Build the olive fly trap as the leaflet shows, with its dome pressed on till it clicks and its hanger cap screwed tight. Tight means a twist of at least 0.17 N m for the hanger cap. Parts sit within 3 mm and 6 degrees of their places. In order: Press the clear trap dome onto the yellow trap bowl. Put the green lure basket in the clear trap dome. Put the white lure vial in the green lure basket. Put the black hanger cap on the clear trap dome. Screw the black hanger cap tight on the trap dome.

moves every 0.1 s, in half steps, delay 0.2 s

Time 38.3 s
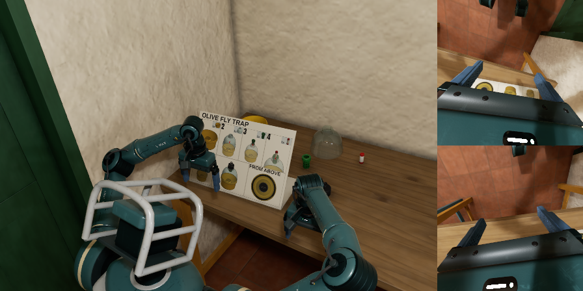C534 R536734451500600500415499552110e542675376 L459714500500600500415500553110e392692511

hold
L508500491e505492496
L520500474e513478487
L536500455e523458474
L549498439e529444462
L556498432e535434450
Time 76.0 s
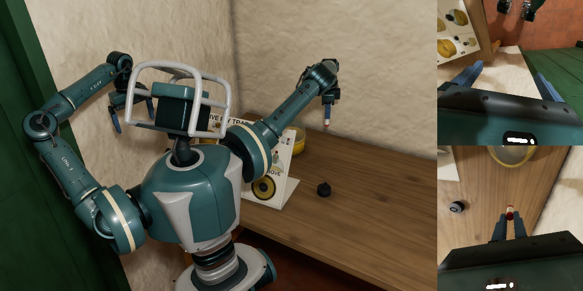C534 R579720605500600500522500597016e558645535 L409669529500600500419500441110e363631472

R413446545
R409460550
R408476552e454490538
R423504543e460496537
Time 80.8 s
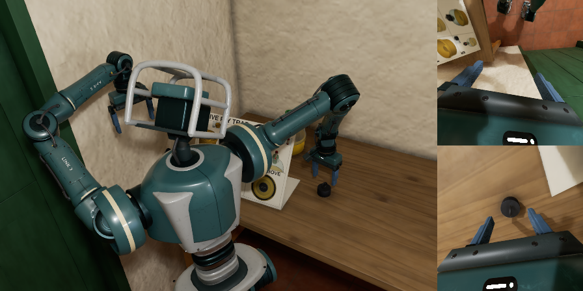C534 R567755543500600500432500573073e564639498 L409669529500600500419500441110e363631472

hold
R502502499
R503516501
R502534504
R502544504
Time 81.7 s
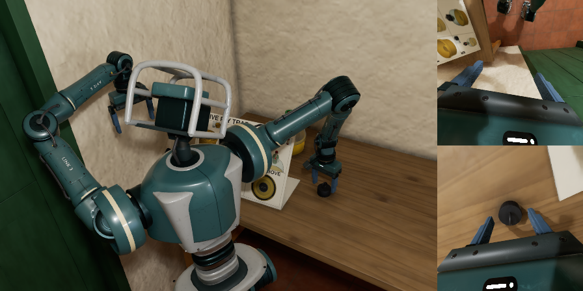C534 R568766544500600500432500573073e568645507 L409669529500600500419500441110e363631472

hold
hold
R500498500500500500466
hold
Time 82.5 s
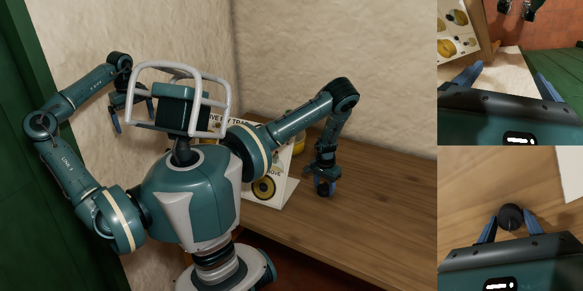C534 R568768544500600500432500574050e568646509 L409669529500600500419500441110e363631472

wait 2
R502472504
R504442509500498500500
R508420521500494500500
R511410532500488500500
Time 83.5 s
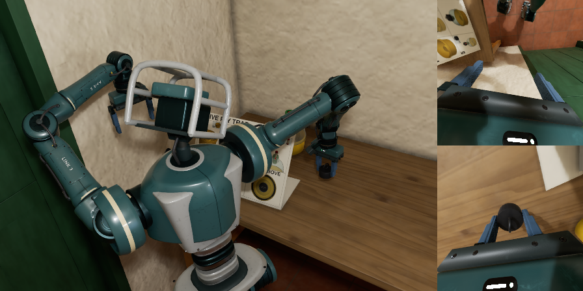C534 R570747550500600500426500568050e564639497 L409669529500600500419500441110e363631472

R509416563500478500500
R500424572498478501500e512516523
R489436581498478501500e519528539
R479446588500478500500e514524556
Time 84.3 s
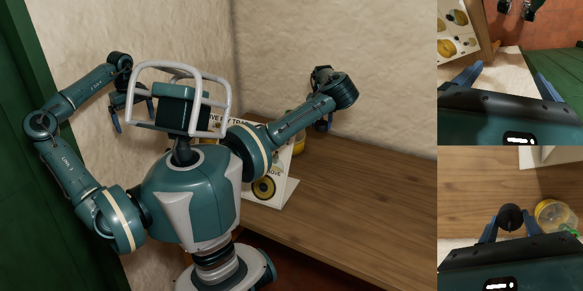C534 R569715580500600500408500540050e566642507 L409669529500600500419500441110e363631472

R449498595500478500500
R449500592502478499500
R451504587502480499500e476540583
R455506580502482499500e473542576
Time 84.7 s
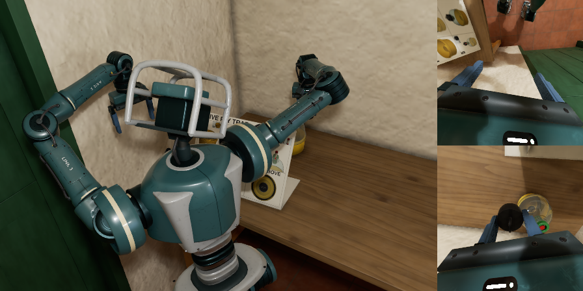C534 R558713600500600499403500524050e564649526 L409669529500600500419500441110e363631472

R459510571502486499500e472544570
R465518560502490499500e473542558
R477518540e481532538
R491510518
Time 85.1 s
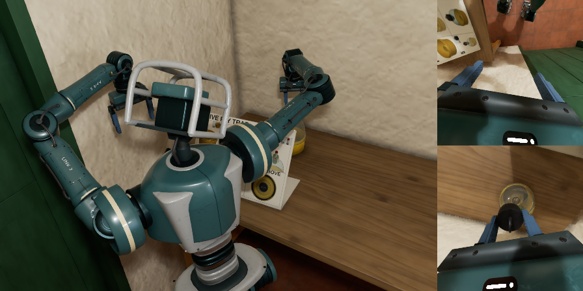C534 R549714617500600499401500512050e559658543 L409669529500600500419500441110e363631472

hold
R498498501501500502500
hold
hold
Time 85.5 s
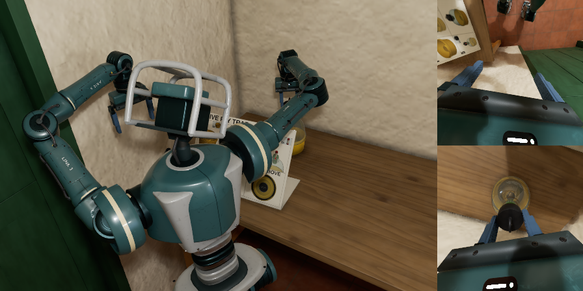C534 R546717622500600500400500510050e556663548 L409669529500600500419500441110e363631472

R500510500
R500518500
R500526500
R500530500
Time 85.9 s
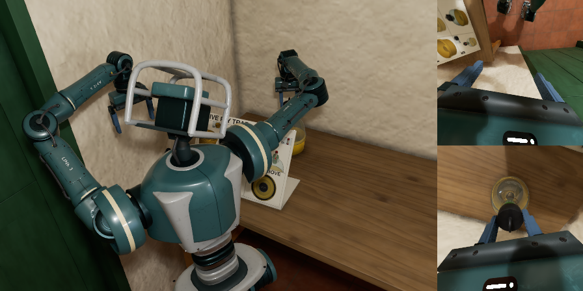C534 R546718622500600500400500510050e556663548 L409669529500600500419500441110e363631472

R500530500
R500526500
R500516500
hold
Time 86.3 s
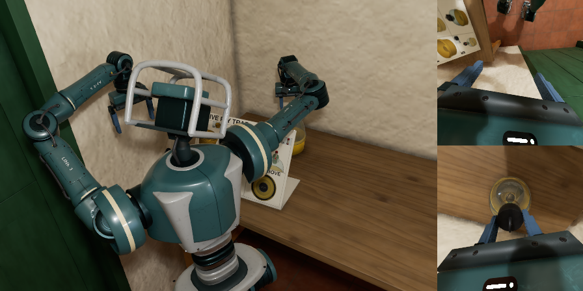C534 R546724622500600500400500510050e557666548 L409669529500600500419500441110e363631472

hold
hold
R500508500500544500500
R500508500500588500500
R500508500500606500500
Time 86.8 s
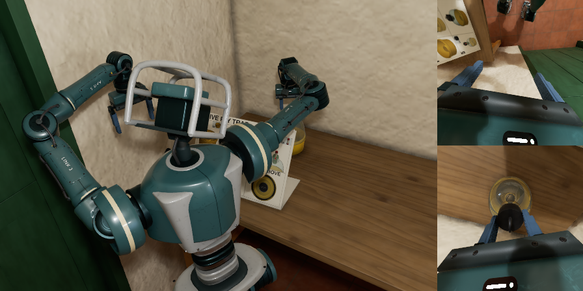C534 R546725622499600500400499510050e557666548 L409669529500600500419500441110e363631472

R500508500502608499500
R500508500502610499500
R500508500500610500500
R500508500501610502500
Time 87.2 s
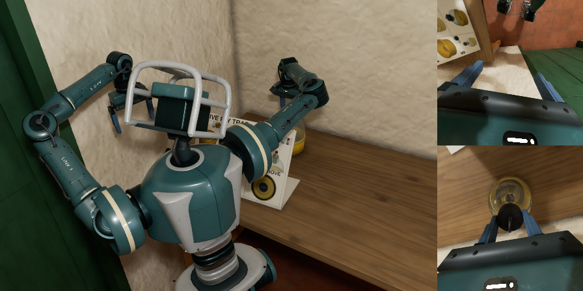C534 R546725622500600500430500572050e556664548 L409669529500600500419500441110e363631472

R500508500503610501500
R500510500502610499500
R501510502503608501500
R501510502503608501500
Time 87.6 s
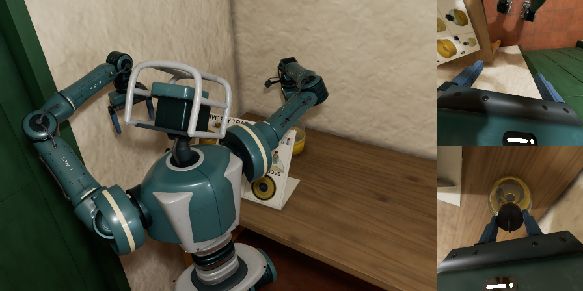C534 R546725622500600500505500600050e555661548 L409669529500600500419500441110e363631472

R501510502502610499500
R501510502502608499500
R501510502502610499500
R501510502504610498500
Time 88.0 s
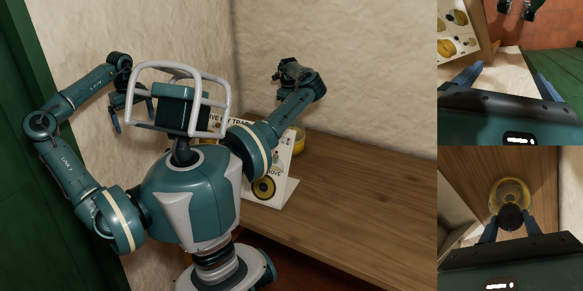C534 R546725622500600499575501567050e554658549 L409669529500600500419500441110e363631472

R501510502504610498500
R502510499502608499500
R502510499501608497500
R502510499501608497500
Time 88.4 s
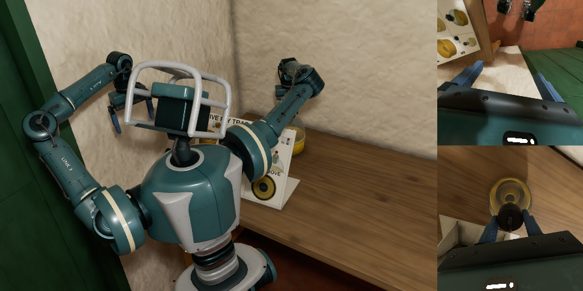C534 R546725622499600500600501492050e552654549 L409669529500600500419500441110e363631472

R502512499500610500500
R502512499500610500500
R502512499500610500500
R502512499500610500500
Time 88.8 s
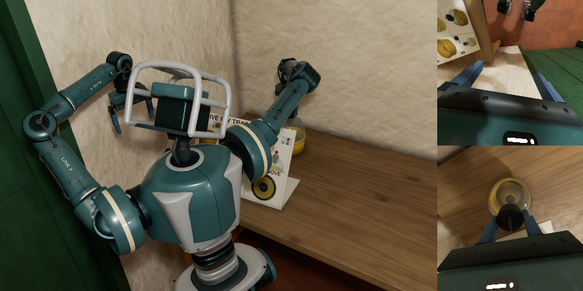C534 R546725622500600500556501417050e547649550 L409669529500600500419500441110e363631472

R502512499500608500500
R502512499502610499500
R502512499502610499500
R502512499502608499500
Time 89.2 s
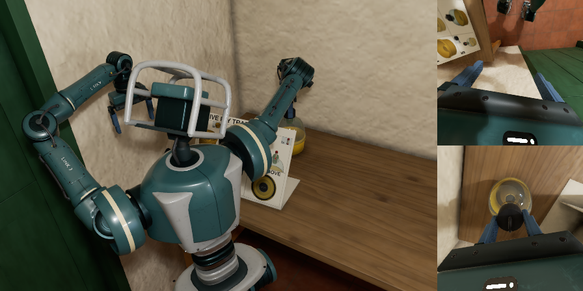C534 R546725622500600500479500402050e542645552 L409669529500600500419500441110e363631472

R502512499502608499500
R504512498502610499500
R504512498502604499500
R502512499502564499500
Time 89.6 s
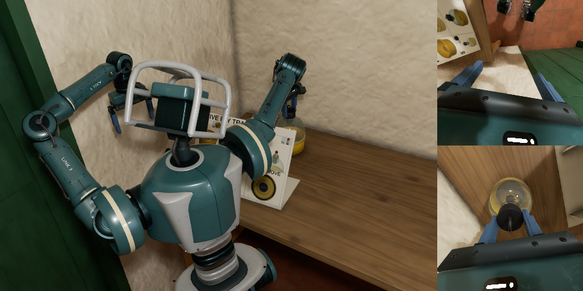C534 R546726622500600500421500438050e538642554 L409669529500600500419500441110e363631472

R502512499501524497500
hold
hold
R502506499
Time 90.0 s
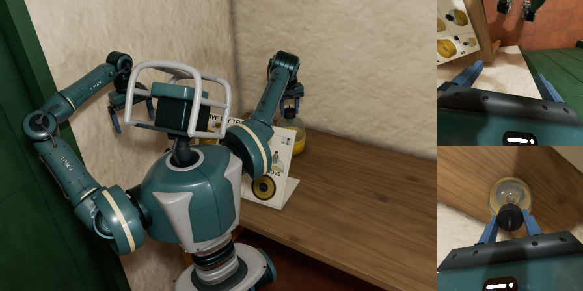C534 R546726622499600500402499483050e534640555 L409669529500600500419500441110e363631472

R502500499499502498514
hold
hold
hold
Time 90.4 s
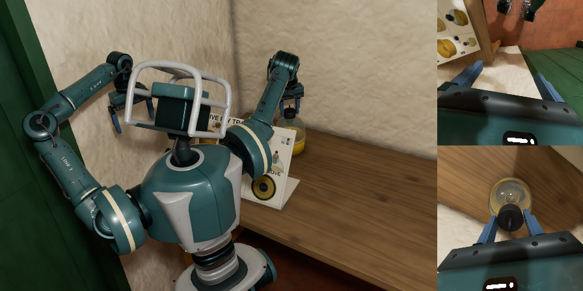C534 R546726622499600499401499484059e534640555 L409669529500600500419500441110e363631472

R500498500502492499500
R500500500500456500500
R500500500498418501500
R501500502498400501500
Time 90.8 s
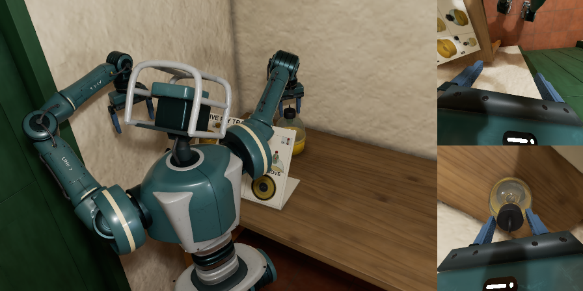C534 R546726622500600500404500471064e534640554 L409669529500600500419500441110e363631472

R500500500500396500500
R498500501500396500500
R498500501499396498500
R501500502499398498500
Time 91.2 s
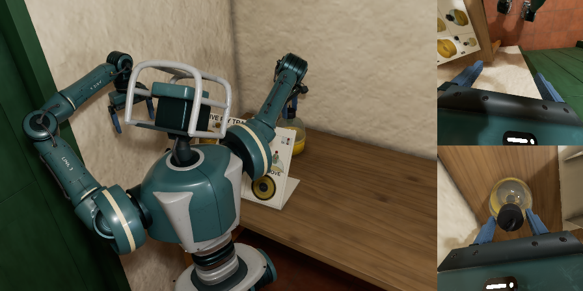C534 R546725622500600500451500413064e541643552 L409669529500600500419500441110e363631472

R500502500498396501500
R500502500498396501500
R500500500500396500500
R500500500499396498500
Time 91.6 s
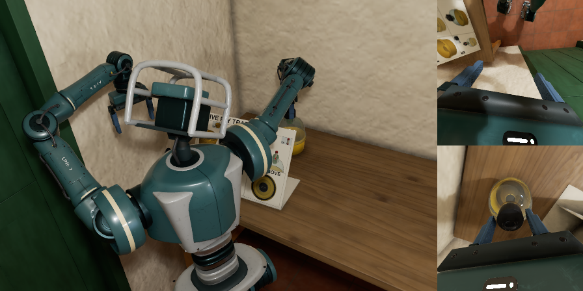C534 R546726622500600500517500401064e545646551 L409669529500600500419500441110e363631472

R500500500499396498500
R500500500498396501500
R500500500498396501500
R500502500499398498500
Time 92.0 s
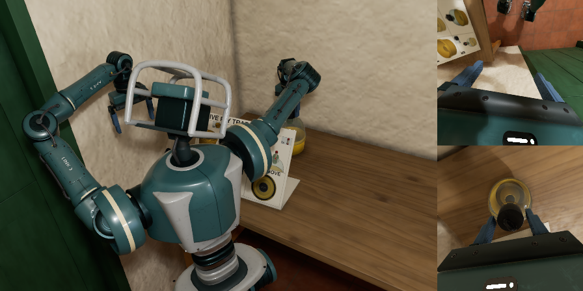C534 R546725622500600500581500441064e549650550 L409669529500600500419500441110e363631472

R498500501499396498500
R498500501498396501500
R500500500498398501500
R500500500500396500500
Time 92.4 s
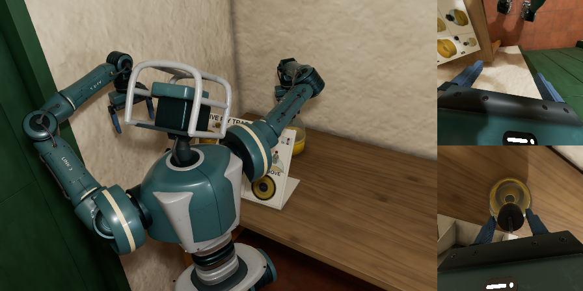C534 R546726622500600500597500524064e553656549 L409669529500600500419500441110e363631472

R500500500499402498500
R500500500500438500500
hold
hold
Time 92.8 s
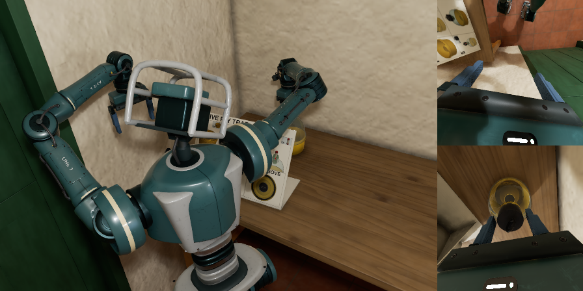C534 R546725622500600500563500578064e555659548 L409669529500600500419500441110e363631472

R500500500500500500474
hold
hold
hold
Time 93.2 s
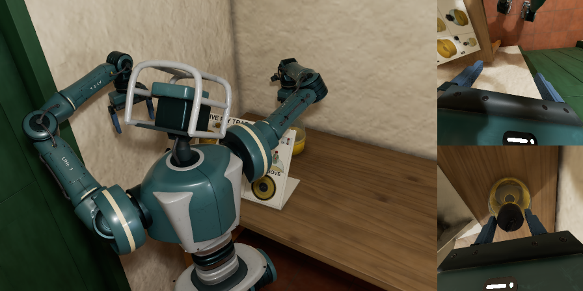C534 R546726622500600500562500579056e555659548 L409669529500600500419500441110e363631472

hold
R500504500
R500508500500508500500
R500510500500542500500
R500512500500580500500
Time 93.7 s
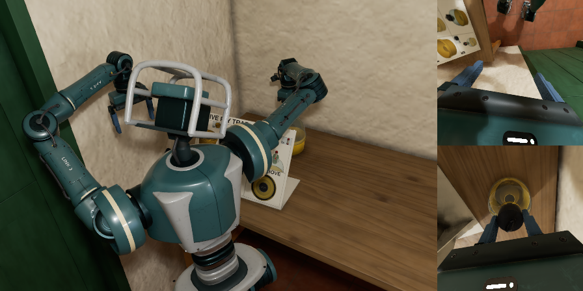C534 R546726622500600500562500578050e555659548 L409669529500600500419500441110e363631472

R500512500500598500500
R500514500500602500500
R500514500501604502500
R500516500503602501500
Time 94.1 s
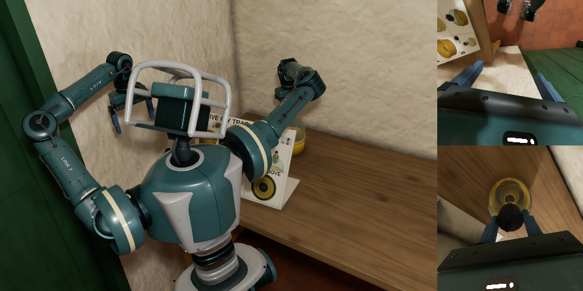C534 R546726622500600500595500532050e553657549 L409669529500600500419500441110e363631472

R500516500502602499500
R499518498501604502500
R499518498501604502500
R499520498501602502500
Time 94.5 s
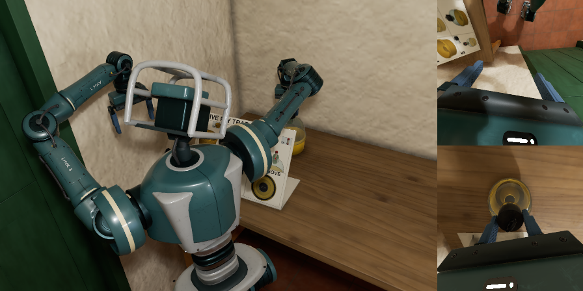C534 R546726622500600500586500450050e550652550 L409669529500600500419500441110e363631472

R499520498501602502500
R499522498501604502500
R497522499501604502500
R497524499501602502500
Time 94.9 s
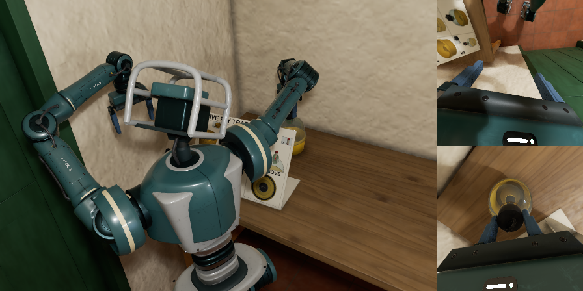C534 R546726622500600500538500407050e548649550 L409669529500600500419500441110e363631472

R500524500501602502500
R500526500501600502500
R500524500501584502500
R500524500501568502500
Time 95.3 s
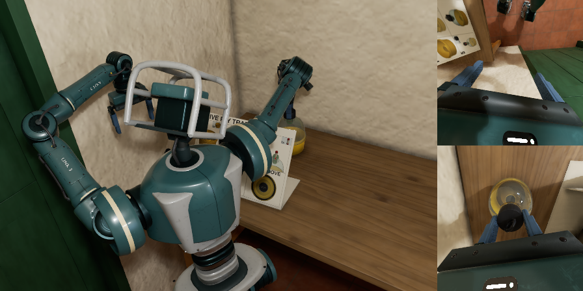C534 R546726622500600500464500407050e543646552 L409669529500600500419500441110e363631472

R498524501500560500500
R500524500500556500500
R502524499500536500500
hold
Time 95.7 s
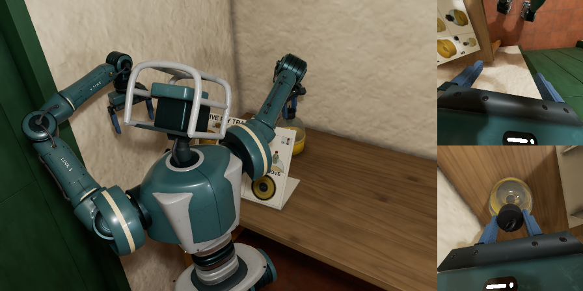C534 R545726622500600500421500438050e538643554 L409669529500600500419500441110e363631472

hold
R502512499
R504502498500502500520
R504500498
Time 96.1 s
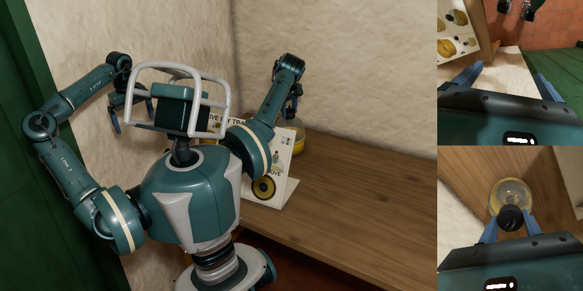C534 R545726622500600500418500442050e538643554 L409669529500600500419500441110e363631472

hold
hold
R498496501
R501478502
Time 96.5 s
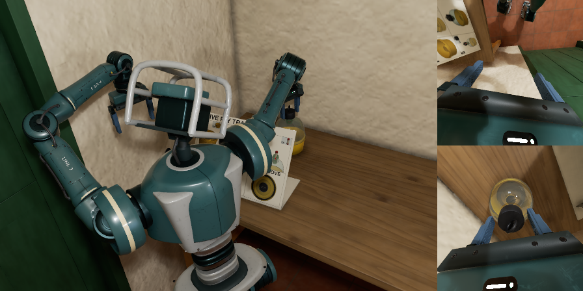C534 R546726622500600500418500443070e538642553 L409669529500600500419500441110e363631472

R500456500
R499432498
R495422489
R485430465
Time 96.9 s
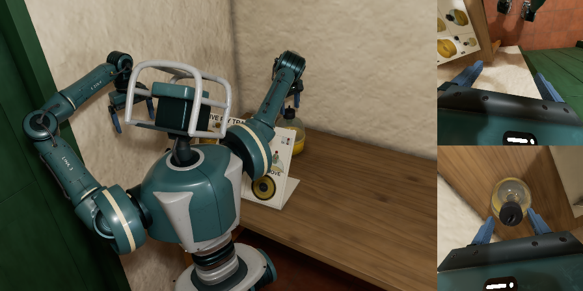C534 R546718622500600500418500443070e537638551 L409669529500600500419500441110e363631472

R476454438
R473472422
R470486417498502501500e510454430
R473494428e520472437
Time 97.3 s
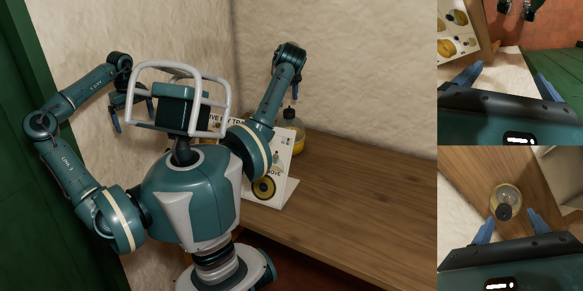C534 R542707613500600501418500443070e537630543 L409669529500600500419500441110e363631472

R481496447e523488451
R488498472e516496474
R495500489
R499502498
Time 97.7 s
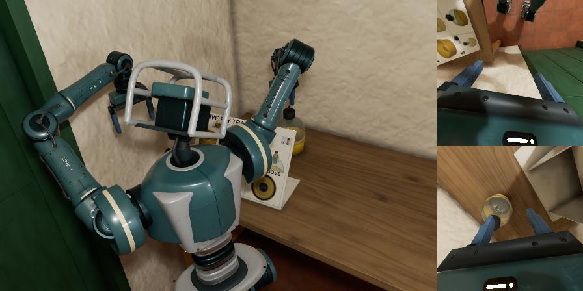C534 R537705599500600500418500443070e540623530 L409669529500600500419500441110e363631472

hold
hold
hold
hold
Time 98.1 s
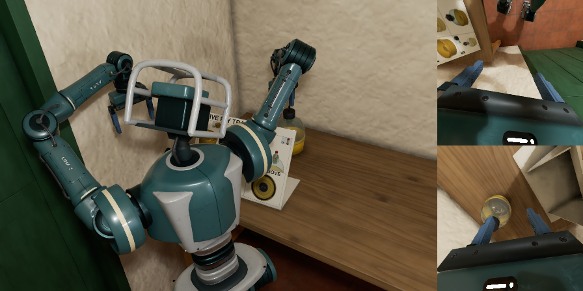C534 R537705599500600500418500443070e541622529 L409669529500600500419500441110e363631472

hold
hold
hold
hold
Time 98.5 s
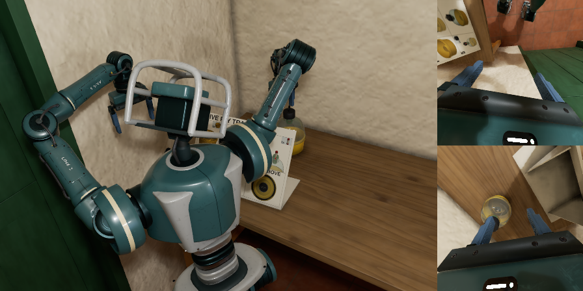C534 R537705599500600500418500443070e541622529 L409669529500600500419500441110e363631472

hold
hold
hold
hold
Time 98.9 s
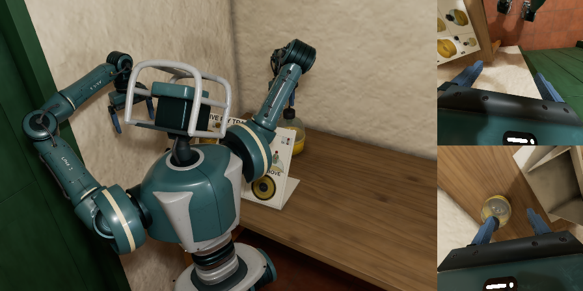C534 R537705599500600500418500443070e541622529 L409669529500600500419500441110e363631472

done
